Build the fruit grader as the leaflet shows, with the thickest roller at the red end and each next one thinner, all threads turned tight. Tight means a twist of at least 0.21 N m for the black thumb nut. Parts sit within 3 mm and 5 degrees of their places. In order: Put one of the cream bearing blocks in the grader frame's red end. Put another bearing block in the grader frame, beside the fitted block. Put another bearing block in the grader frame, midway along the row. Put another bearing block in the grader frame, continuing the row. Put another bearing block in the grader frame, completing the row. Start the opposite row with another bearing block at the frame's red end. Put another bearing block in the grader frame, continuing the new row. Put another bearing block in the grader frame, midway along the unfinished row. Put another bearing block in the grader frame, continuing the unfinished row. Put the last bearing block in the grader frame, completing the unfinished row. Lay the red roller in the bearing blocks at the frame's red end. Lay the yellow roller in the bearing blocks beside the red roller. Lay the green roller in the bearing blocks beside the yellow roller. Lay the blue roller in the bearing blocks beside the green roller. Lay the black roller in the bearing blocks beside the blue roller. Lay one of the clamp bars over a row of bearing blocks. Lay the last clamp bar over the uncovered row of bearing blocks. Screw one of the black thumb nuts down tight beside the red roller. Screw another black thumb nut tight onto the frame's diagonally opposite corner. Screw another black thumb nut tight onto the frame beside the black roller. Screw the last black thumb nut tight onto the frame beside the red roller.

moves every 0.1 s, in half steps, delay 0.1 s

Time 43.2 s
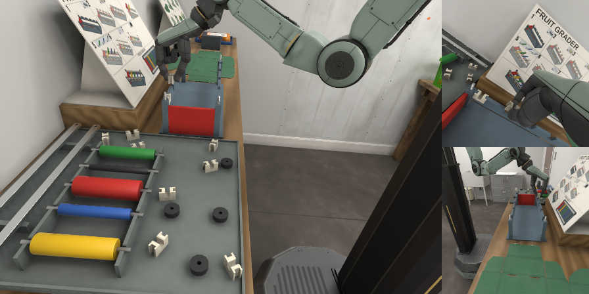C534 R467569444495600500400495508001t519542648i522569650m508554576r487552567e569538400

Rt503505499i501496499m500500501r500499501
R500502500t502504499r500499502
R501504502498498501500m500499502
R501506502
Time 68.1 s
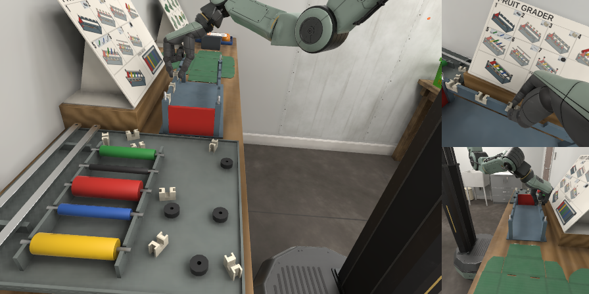C534 R467575466493595471400494506001t521541648i522568650m508554576r487552568e560527422

R500510500t501506498i501495498
R498508501t501505499i501496499m500500501r500499500
Rr500499501
Rt500506499i500495499m500500502
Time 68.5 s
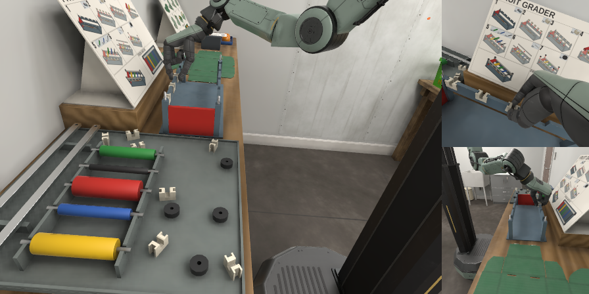C534 R467577466493595470400494505001t521541648i522568650m508554576r487552568e560527422

R500502500t500508498i500493498
Rt500509497i501492497m500500499
Rt501505498i501495498m500500499
Rt500501500i500499500
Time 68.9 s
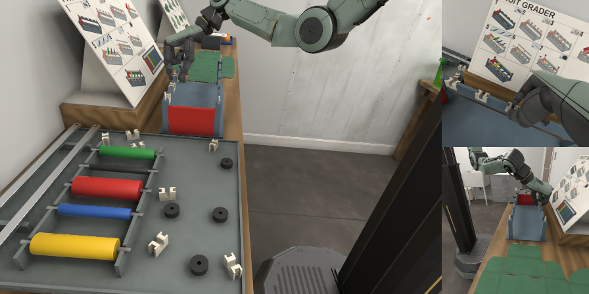C534 R467576466493595471400494505001t521541648i522568650m508554577r487551568e560527422

Rt500499500i500501500m500500501
Ri500501500
Rt500499500i500501500
Rt500499500i500501500
Rt500495500i499505500
Rt500493500i499509499m500498504r500498504
